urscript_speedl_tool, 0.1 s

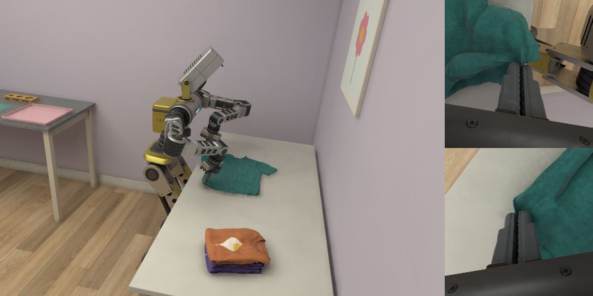R -12 914 1595, -30 95 11, 67 12 73, 3. L -23 875 1887, -24 97 9, -91 -25 32, 2. Base. Camera 1735, 3 41 91, 100 -8 0

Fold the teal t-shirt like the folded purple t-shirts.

speedl(in_tool([0.008, -0.003, 0.006, -0.07, 0.00, 0.06]), a=5) # right
rq_move(251) # right
speedl(in_tool([0.001, 0.008, 0.021, 0.00, 0.00, 0.00]), a=5) # left
rq_move(251) # left
set_base([0.000, 0.000, 0.00])
